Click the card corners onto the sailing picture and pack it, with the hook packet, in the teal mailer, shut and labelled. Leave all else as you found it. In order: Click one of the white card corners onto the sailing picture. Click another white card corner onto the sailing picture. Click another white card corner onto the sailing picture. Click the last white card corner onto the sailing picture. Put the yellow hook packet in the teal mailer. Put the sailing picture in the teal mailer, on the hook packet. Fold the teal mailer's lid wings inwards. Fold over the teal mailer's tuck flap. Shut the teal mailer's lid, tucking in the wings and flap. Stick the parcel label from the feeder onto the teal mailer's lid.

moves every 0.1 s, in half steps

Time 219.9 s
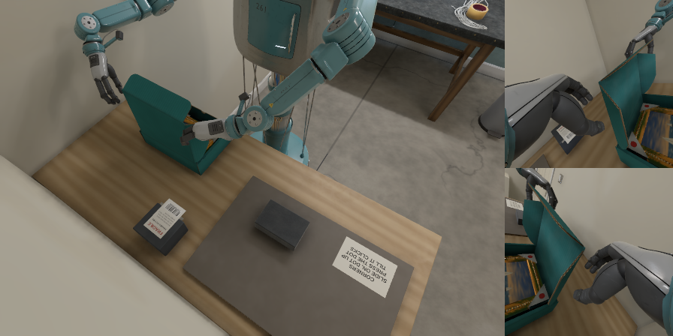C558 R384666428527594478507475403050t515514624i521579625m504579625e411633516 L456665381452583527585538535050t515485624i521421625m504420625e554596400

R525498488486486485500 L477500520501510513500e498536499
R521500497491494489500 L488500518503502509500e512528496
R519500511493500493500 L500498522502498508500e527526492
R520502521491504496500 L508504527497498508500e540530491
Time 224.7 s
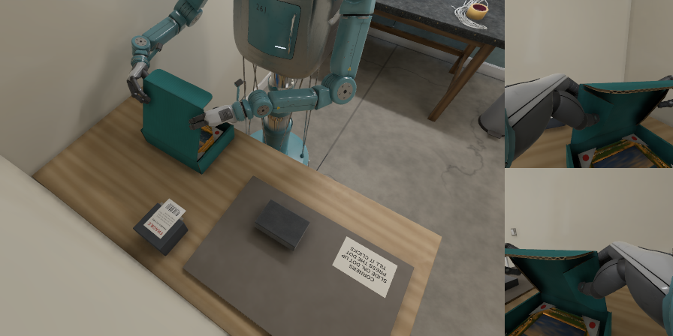C558 R408675433552555435451457424017t514530624i521562625m504562625e430660544 L451675405419556520549543575015t514468624i520439625m504439626e571666434

Rt501503500i500499500
Lm500501499
hold
Rt501501500
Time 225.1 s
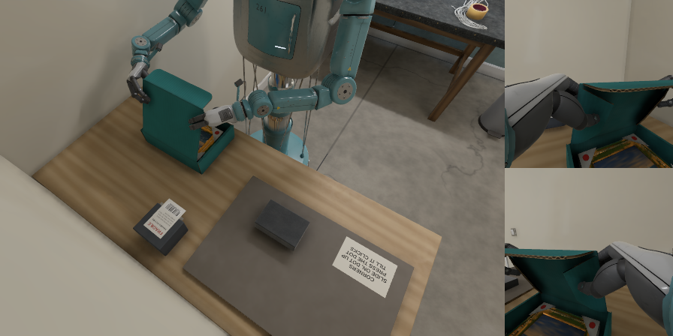C558 R408675433552555435451456424016t514531624i521562625m504562625e430660544 L451675405420556520549543575016t514469624i522438626m504438626e571666434

R502502501499500502500 L499502502499500502500
R509512511490500508500t501500500i500501500 L507512512490500508500
R518524524481500514500 L518524524479500513500
R522532532473500518500 L522530532472500517500
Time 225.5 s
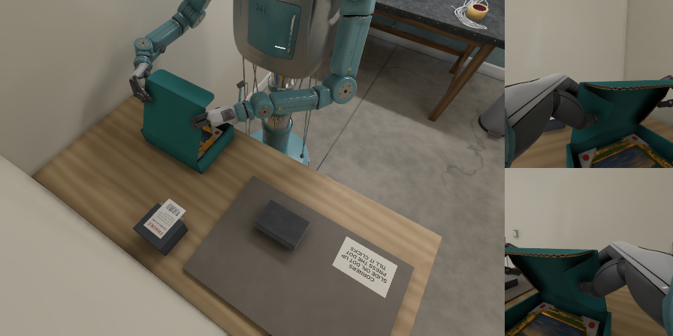C558 R409676435550554432453451427017t515530624i521563625m504562625e435663545 L452676407418554518548548573016t515469624i522438626m504438625e573668438

R520532531472500520500 L520532531470500519500
R518534527473500518500 L518534527473500518500
R516534526473500518500i500499500 L516534526473500518500
R516536526472500517500 L518536524472500517500
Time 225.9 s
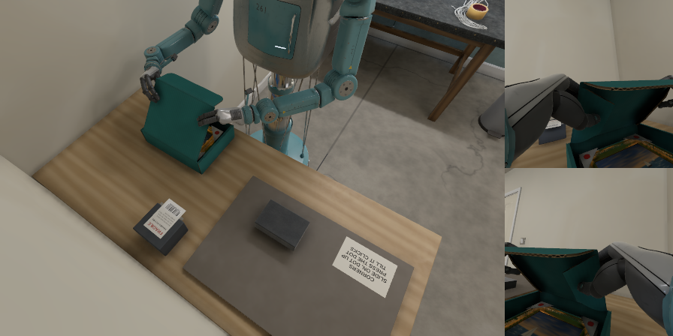C558 R413683441543545421462430439019t515530624i521564625m504563625e448670544 L456683413411544507539570560017t515470624i522438626m504438625e576671447

R516538523472500517500 L516538523470500519500
R513540521472500517500 L513540521472500520500
R512538518473500518500 L512540518473500518500
R508526510482500512500 L507526512483500510500
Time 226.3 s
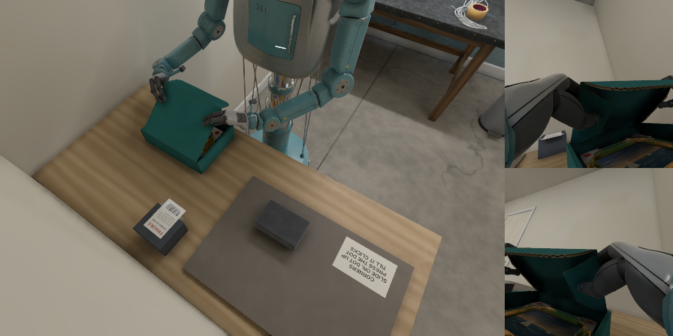C558 R416690446538533413471415456019t515530624i521564625m504563626e454673538 L459690418405533499529585544017t515470624i522438626m504438625e574673452

L502512504
Rt500501500 L500502500499500502500
hold
hold
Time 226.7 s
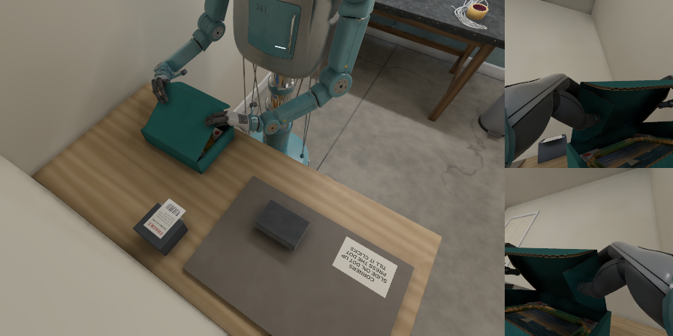C558 R416691446537531412473413458019t515529625i521563625m504563626e454673536 L460691418405531498527587542017t515470624i522438626m504438626e573673452

R497502501502504501500t500501500m500499500
R492502504503508502500t500501500m500501500
R485502512505514506500t500499500i500501500
R476500518506520509500t500499500i500502500m500501500
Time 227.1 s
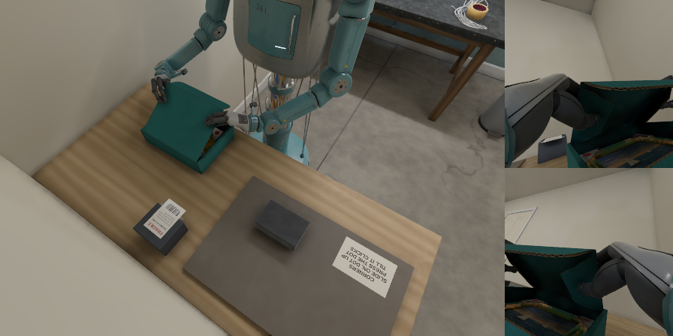C558 R414692447532534411473414458021t515528625i521564625m504564626e455673538 L460691418405531498527587542017t515470624i522438626m504438626e573673452

R470500523507526512500t500498500i500503500m500502500
R468500526509530516500t500498500i500503500m500502500
R466500528509532516500t501492499i500507500m500509499e530504530
R466494525510532514500t501488499i500512500m500513499e529502529
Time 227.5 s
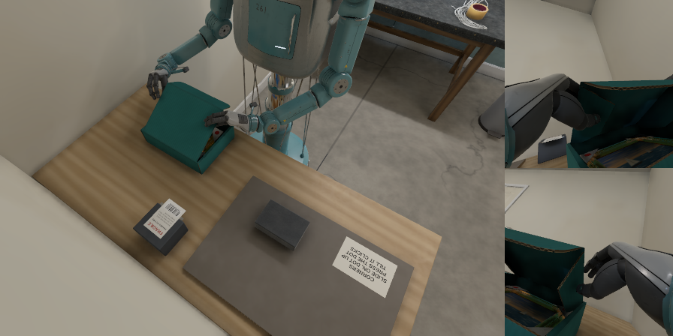C558 R408692452513540409473413458026t514526625i521567626m504566626e461674544 L460691418405531498527587542017t515470624i522438626m504438626e573673452

R466478525510530514500i500511500m500512500e520498538
R468456522508528513500m500507500e514496543
R476430518505520511500e503492548
R482412512504514508500e495490543
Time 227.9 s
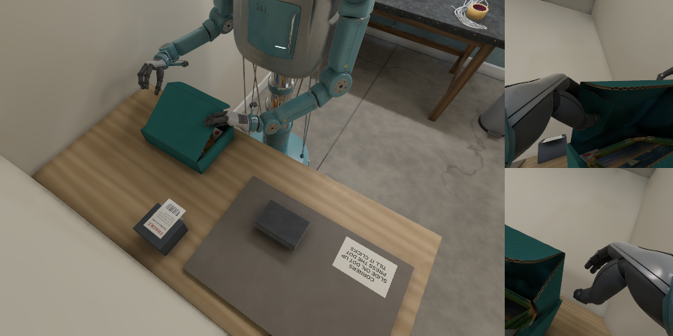C558 R400686457490546412472414458049t515515624i521579626m504579625e464673553 L460691418405531498527587542017t515470624i522438626m504438626e573673452

R487420508504510505500
R491440506501508503500
R496470502
R498488499
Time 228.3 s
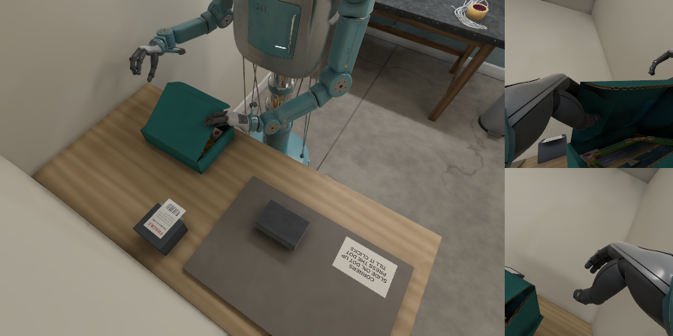C558 R398671459483547414472413458050t515514624i521579626m504579625e462671559 L460691418405531498527587542017t515470624i522438626m504438626e573673452

hold
hold
hold
R501500498
R507496493500496500500
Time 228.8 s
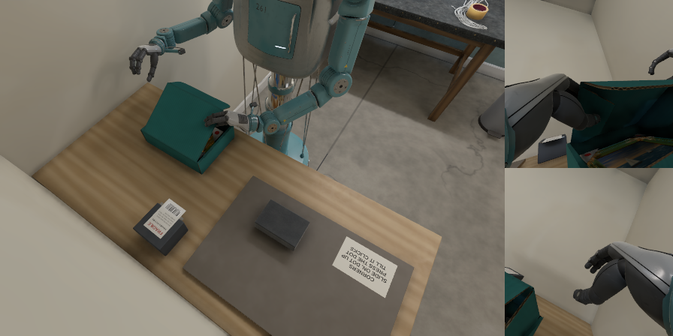C558 R398671458483547413473413458050t515514624i521579626m504579625e462671559 L460691418405531498527587542017t515470624i522438626m504438626e573673452

R521490480499488497500
R537482467499480497500e486500488
R553474454501474496500e485502480
R571468445502466494500e479502478
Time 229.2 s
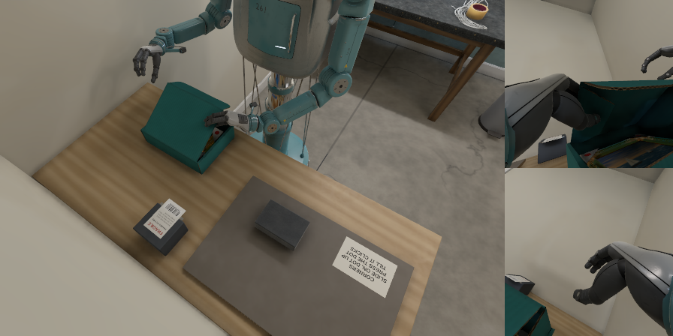C558 R404668454492547412476414456050t515514624i521579626m504579625e460671557 L460691418405531498527587542017t515470624i522438626m504438626e573673452

R585466442503460492500e470498477
R597468443508456491500e467496473
R606470447516454491500e464496471
R614474454523454491500e459494467
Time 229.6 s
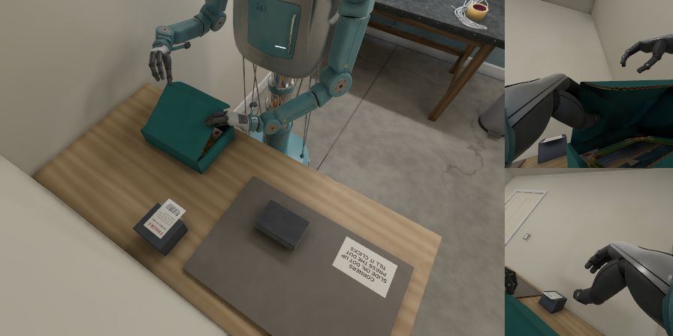C558 R426661440524552418487418444050t515514624i521579626m504579625e453671551 L460691418405531498527587542017t515470624i522438626m504438626e573673452

R615482462529456493500e458490466
R612490474535460495500e454486464
R602500485544466496500e454484464
R589508493549476499500e453482463
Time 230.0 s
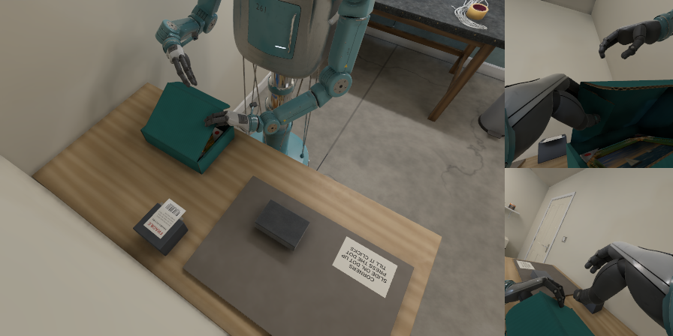C558 R450659435546568443502435424050t515514624i521579626m504579625e444668544 L460691418405531498527587542017t515470624i522438626m504438626e573673452

R573512499551488503500e453478463
R557516505550500508500e455476467
R538516509548512508500e456474468
R522516510542522509500e457472471
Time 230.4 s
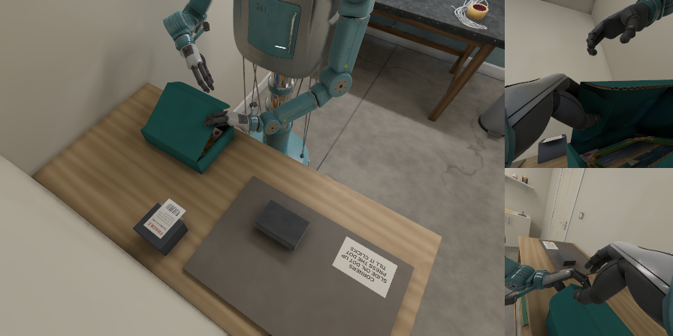C558 R463663437544586472506466406050t515514624i521579626m504579625e435663537 L460691418405531498527587542017t515470624i522438626m504438626e573673452

R509512508535530512500e459470472
R496506507528536512500e462470474
R487500505519540511500e466470479
R482496505513542509500e469472481
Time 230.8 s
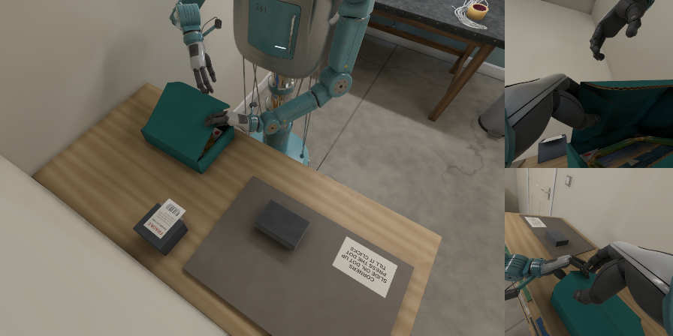C558 R462665439531593482484486402050t515514624i521579626m504579625e427657532 L460691418405531498527587542017t515470624i522438626m504438626e573673452

R478492504507542507500e472472484
R477488501501538506500e477476487
R479486503497534505500e481478489
R482486502495530504500e484482492
